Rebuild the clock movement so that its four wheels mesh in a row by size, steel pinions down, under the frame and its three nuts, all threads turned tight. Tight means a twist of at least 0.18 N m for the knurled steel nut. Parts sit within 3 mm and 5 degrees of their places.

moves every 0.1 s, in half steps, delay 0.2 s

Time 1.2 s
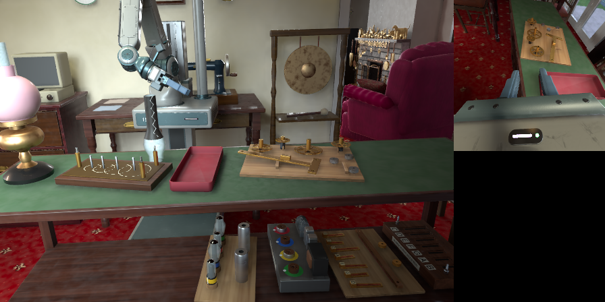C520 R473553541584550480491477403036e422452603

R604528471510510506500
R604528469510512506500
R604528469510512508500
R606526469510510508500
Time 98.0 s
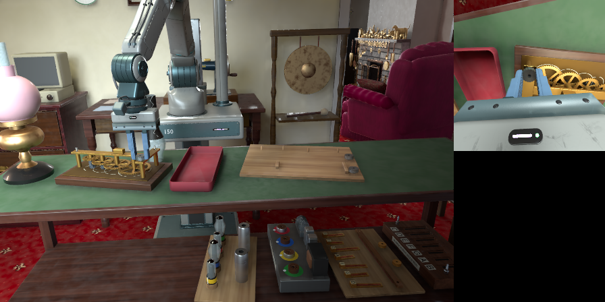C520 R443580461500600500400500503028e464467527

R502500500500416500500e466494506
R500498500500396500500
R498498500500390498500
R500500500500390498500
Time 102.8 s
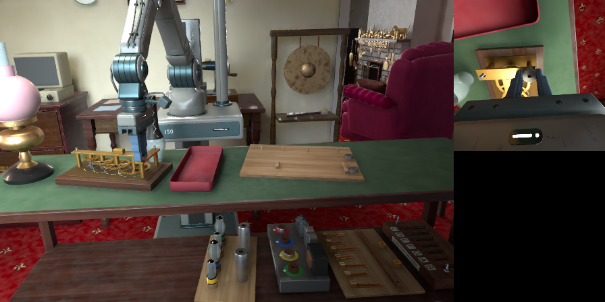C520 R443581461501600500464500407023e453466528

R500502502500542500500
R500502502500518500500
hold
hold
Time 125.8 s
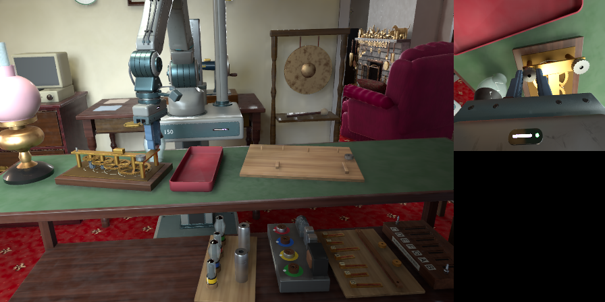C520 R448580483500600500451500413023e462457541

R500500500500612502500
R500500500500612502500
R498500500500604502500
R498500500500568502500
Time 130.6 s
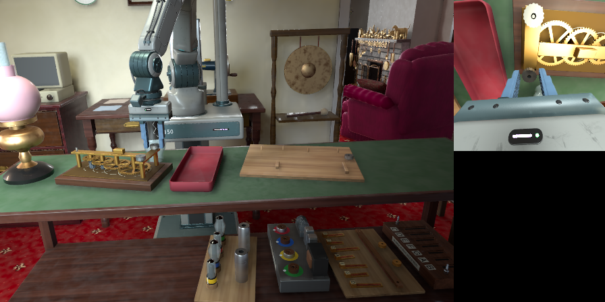C520 R448580483500600500400500492034e469458540

R500500500500392498500
R500500500500394500500
R500498500500394500500
R500500500500394498500
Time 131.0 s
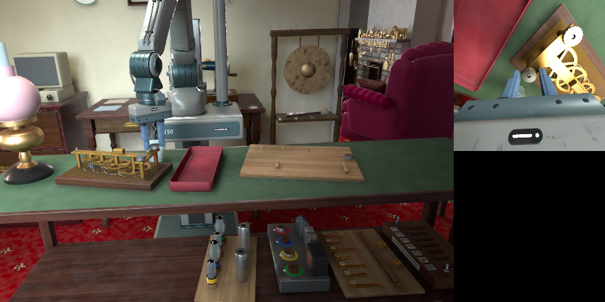C520 R448580483500600500433500426034e463458540

R500500500500392498500
R500500500500392498500e465498504
R500500500500394500500
R500500500500400500500
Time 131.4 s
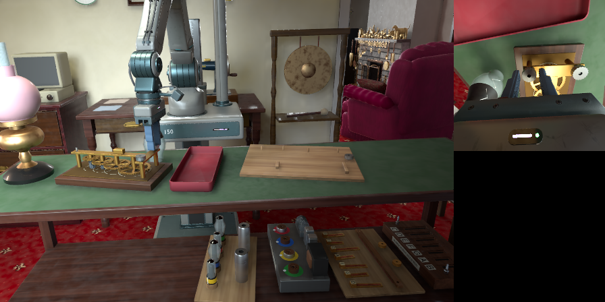C520 R448580483500600500501500400034e457457541

R500500500500426498500
R500498500500460498466
R500500500500484500500
R500500500500500500500
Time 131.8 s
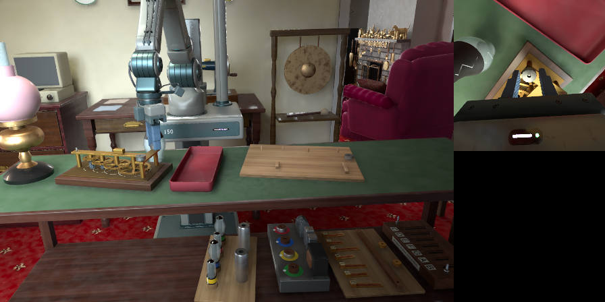C520 R448580483500600500558500418034e453457542

R500500500500542500500
R500500500500584500500
R500500500500608502500
R500500500500612502500
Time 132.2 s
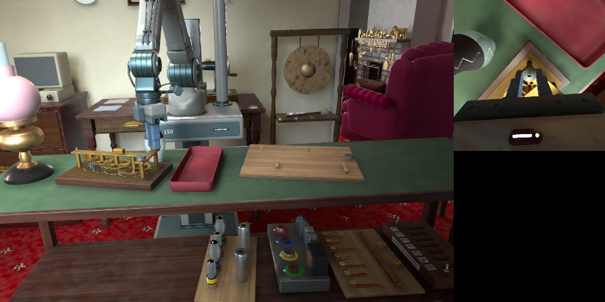C520 R448580483500600500545500411023e455457542

R500500500500612502500
R500500500500612500500
R500502498500612500500
R500502498500612502500e525504496
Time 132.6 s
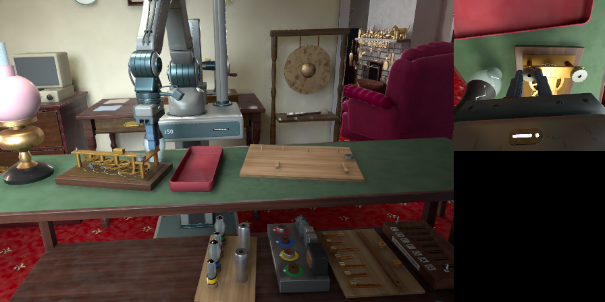C520 R448580483500600500469500405023e461457541

R500502498500612502500
R500502498500612502500
R500502498500612502500
R500502498500604502500
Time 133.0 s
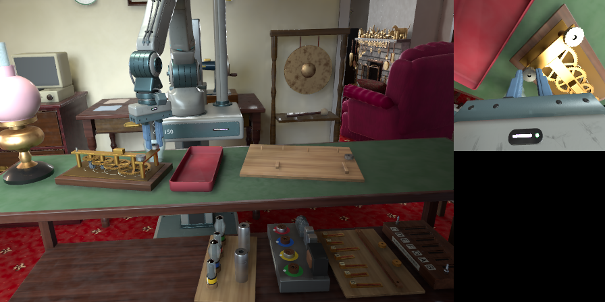C520 R448580483501600500411501454023e466458540

R498502498500568502500
hold
R498502498500504502500
hold
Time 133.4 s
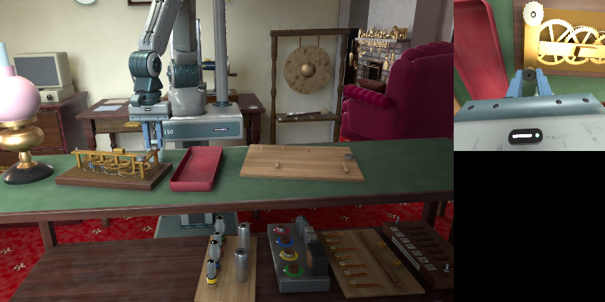C520 R448580483501600500401501512023e471459539

R498502498500498502511
R498502498500496502500
R498502498500488502500
R500500500500454500500
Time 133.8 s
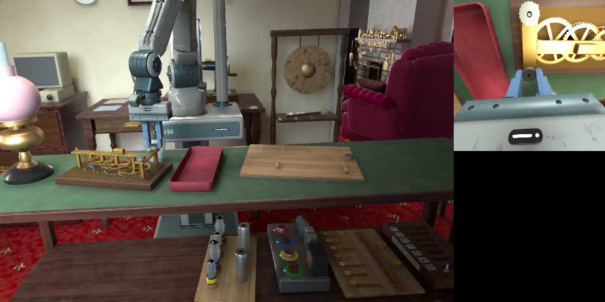C520 R448580483501600500401501513034e471459539

R500498500500418500500
R500498500500398500500
R500500500500392500500
R500500502500392498500
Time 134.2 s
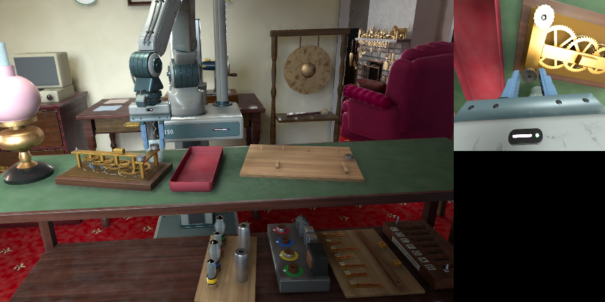C520 R448580483500600500403500474034e467458540

R500500500500392498500
R500500500500394498500
R500500500500394500500
R500500500500394500500
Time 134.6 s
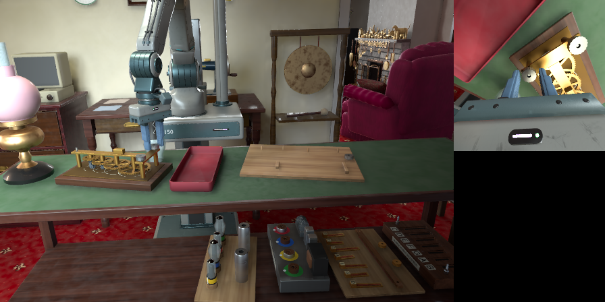C520 R448580483500600500448500415034e461457541

R500500500500392500500
R500500500500392498500e465500502
R500500500500400498500
R500500500500428500500
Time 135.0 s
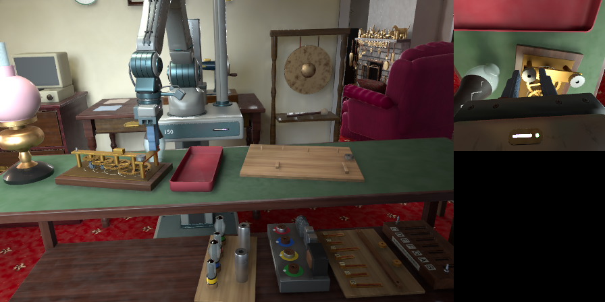C520 R448580483500600500520500402034e456457541

R502500500500460500466
R502500500502482500500
R500500500500500500500
R500500500500542500500
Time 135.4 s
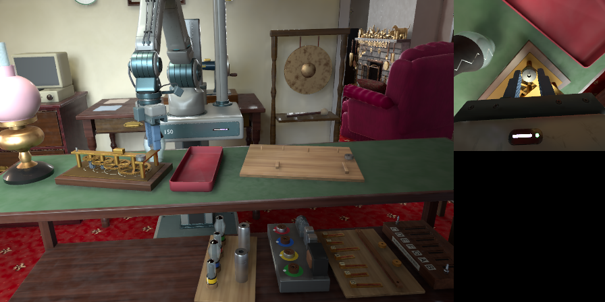C520 R448580483500600500560500420024e453457542

R500500500500584500500
R500500500500608500500
R500500500500612500500
R500500500500612500500
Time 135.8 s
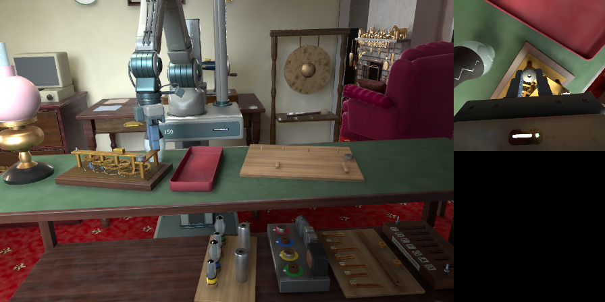C520 R448581483500600500528500404023e456457541

R500500500500612502500
R500500500500612502500e525502496
R500500500500612502500
R500500500500612502500
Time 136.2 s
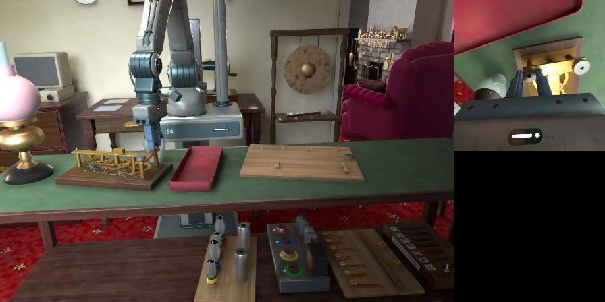C520 R448581483500600500452500413023e462457541

R500500500500612502500
R500500500500612502500
R498500500500604502500
R498500500500568502500
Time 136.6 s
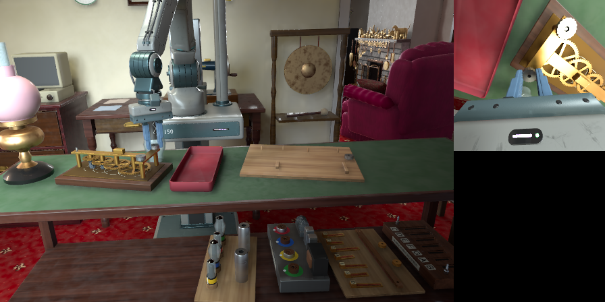C520 R448581483501600500404501473023e468458540

hold
hold
hold
R500500500500498502511
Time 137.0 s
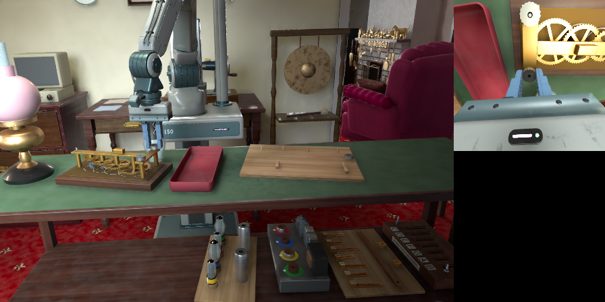C520 R448581483501600500401501512023e471459539

R500500500500490502500
R500500500502456500500
R498500500502420500500
R498500500500400500500
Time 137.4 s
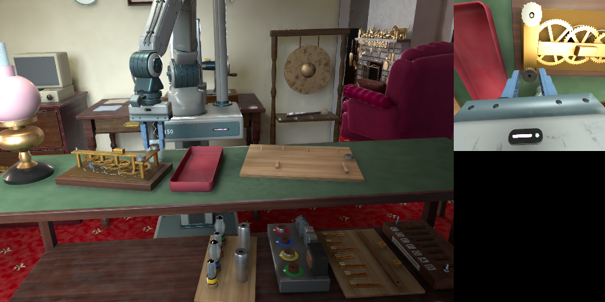C520 R448581483500600500400500500034e470459539

R500500500500394500500
R502500500500394498500
R500500500500396498500
R500500500500396498500
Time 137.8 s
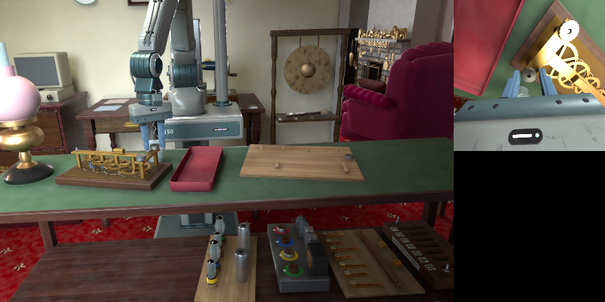C520 R448581483500600500425500434034e465458540

R500498500500400500500
R500498500500428500500
R500500500500460500466
R500502500500484500500
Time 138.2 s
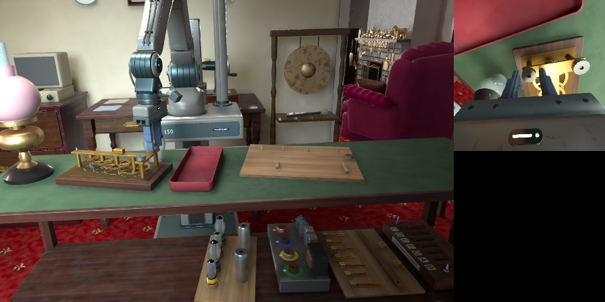C520 R448580483500600500480500402034e460457541

R500502500500502500500
R500500500500542500500e502502498
R500500500500584500500
R500500500500608500500
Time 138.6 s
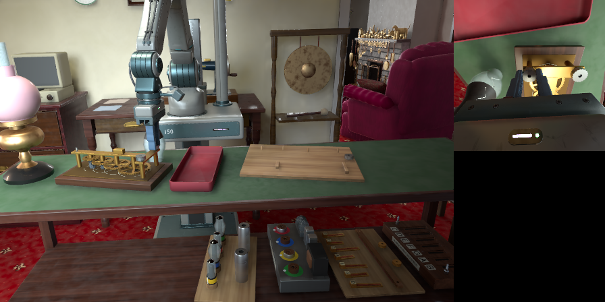C520 R448581483500600500477500403023e460457541

R500502500500612500500
R500502500500612502500
R500502500500612502500
R500502500500612502500
